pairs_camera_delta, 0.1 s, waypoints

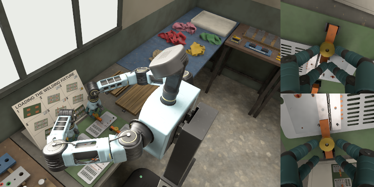R -294 129 1400, -11 70 71, -67 47 -57, 32, tips 18 -24 131, 19 24 131, -19 24 131, -19 -24 131. L -394 266 1250, -10 70 71, 35 -64 68, 24, tips 18 20 131, 19 -20 131, -19 -5 131, -19 7 131. Base. Camera 1139, 10 -70 -70

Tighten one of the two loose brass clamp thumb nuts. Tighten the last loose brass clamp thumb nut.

R: position x=+0 y=+0 z=+0 rotation rx=-0.2 ry=-0.5 rz=-0.6 grip=+1 thumb thumb_x=+0 thumb_y=-1 thumb_z=+0 index index_x=+0 index_y=+0 index_z=+0 middle middle_x=+0 middle_y=-1 middle_z=+0 ring ring_x=+0 ring_y=+1 ring_z=+0 | L: position x=+0 y=+0 z=+0 grip=-18 thumb thumb_x=+0 thumb_y=-23 thumb_z=-10 index index_x=+0 index_y=+34 index_z=-18 middle middle_x=+0 middle_y=+34 middle_z=-25 ring ring_x=+0 ring_y=-34 ring_z=-24
